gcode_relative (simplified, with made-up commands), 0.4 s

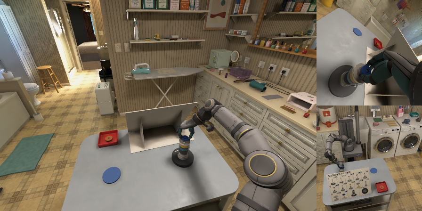R 526 -115 1022, -1 -1 -100, 41 91 -1, 24, tips 14 20 104, 18 57 106, 3 56 105. Base. Camera 27 138 1538, 84 -19 -51, -22 -98 0

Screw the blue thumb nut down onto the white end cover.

G91 G1 X-0.6 Y0.5 Z-1.9 A-0.4 B0.2 C-46.2 S9.1
M100 (thumb) -0.1 1.2 -0.5
